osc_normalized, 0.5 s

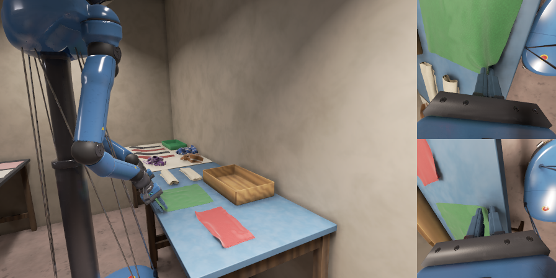R 265 -113 22, 50 0 -86, -86 1 -50, 16. L 266 147 23, 50 0 -87, -87 0 -50, 5. Base. Camera 92 -1197 541, 36 92 -17, 93 -37 -4

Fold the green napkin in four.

[-0.008, -0.002, 0.019, -0.012, 0.008, 0.001, 0.58, -0.011, 0.000, 0.022, 0.002, -0.002, 0.001, 0.51, 0.000, 0.000, 0.000]
